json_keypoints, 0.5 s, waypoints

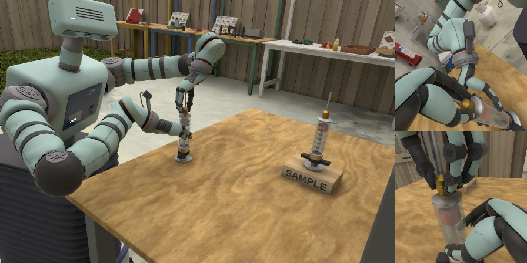R 509 -3 90, 20 76 -61, 97 -26 0, 17, tips 12 19 104, 12 60 105, 6 38 52. L 510 0 176, 0 0 -100, 36 93 0, 15, tips 12 -25 105, 20 -52 106, 5 -53 105. Base. Camera 769 -837 480, -23 89 -39, 96 27 5
{"right": {"points": [484.5, -94.1, 163.3, 490.9, 2.1, 89.5, 526.9, -7.5, 89.6], "thumb": [12.1, 18.9, 104.0], "index": [11.9, 59.5, 104.8], "middle": [5.5, 38.0, 52.2]}, "left": {"points": [509.5, -0.4, 295.5, 516.0, 16.3, 175.6, 503.4, -16.1, 175.4], "thumb": [12.3, -24.9, 104.9], "index": [20.2, -51.8, 106.2], "middle": [4.6, -52.7, 104.9]}, "base": [0.0, 0.0, 0.000]}

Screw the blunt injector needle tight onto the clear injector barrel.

{"right": {"points": [484.5, -93.4, 162.6, 498.2, 0.7, 88.7, 519.6, -4.9, 88.7], "thumb": [13.8, 50.9, 91.1], "index": [18.0, 29.3, 92.7], "middle": [5.5, 38.1, 52.1]}, "left": {"points": [509.9, 0.8, 296.1, 495.5, 17.6, 176.1, 523.8, -16.4, 176.1], "thumb": [12.4, -20.9, 104.2], "index": [20.3, -58.0, 105.4], "middle": [5.6, -57.5, 105.0]}, "base": [0.0, -0.1, 0.000]}
